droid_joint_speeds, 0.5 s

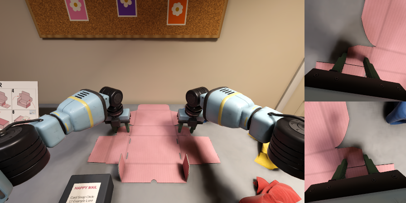R joints 117 14 -98 43 94 -73 29, 711 -165 16, 13 7 -99, 0 -100 -7, 50. L joints 112 11 -83 40 80 -78 29, 713 151 15, 13 -7 -99, 0 -100 7, 51. Torso joints 358. Base. Head 0 31. Camera 221 1 482, 85 0 -52, 0 -100 0

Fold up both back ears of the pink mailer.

[0.05, 0.31, -0.06, 0.47, 0.11, -0.15, 0.11, 0.55, 0.00, 0.07, -0.06, 0.36, 0.13, -0.19, 0.27, 0.55, 0.000, 0.000, 0.000, 0.000, 0.00, 0.00]
